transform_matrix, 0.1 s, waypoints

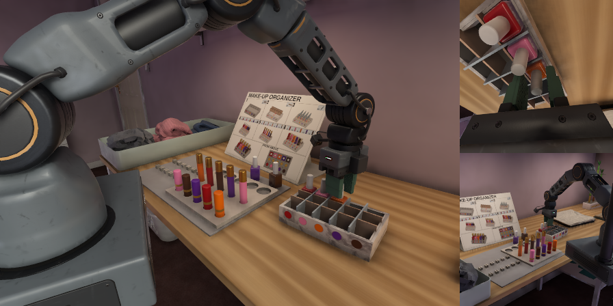R 612 16 83, 0 0 -100, 100 9 0, 30. Base. Camera 196 -352 358, 34 88 -33, 93 -38 -5
matrix: -0.094 0.996 -0.002 0.612 0.996 0.094 -0.002 0.016 -0.002 -0.002 -1.000 0.083; gripper: 0.030
base: 0.000 0.000 0.000

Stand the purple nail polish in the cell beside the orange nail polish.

matrix: -0.094 0.996 0.001 0.613 0.996 0.094 -0.002 0.016 -0.003 0.001 -1.000 0.084
